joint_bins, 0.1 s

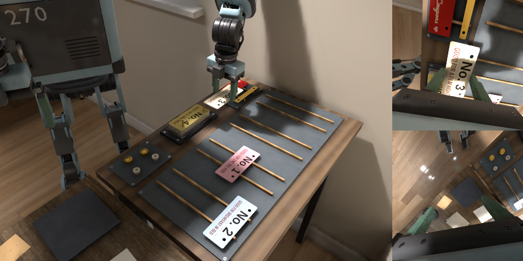R joints 98 27 -82 106 -94 96 -101, 425 -80 254, 0 0 -100, 0 100 0, 110. L joints 36 100 -66 130 66 -51 -19, 221 455 87, 0 1 -100, 87 49 0, 57. Torso joints 488. Base. Camera 976 110 627, -73 24 -64, 32 95 -2

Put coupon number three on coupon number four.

128 128 128 128 128 128 128 255 128 117 131 136 119 114 143 118 128 128 128 128
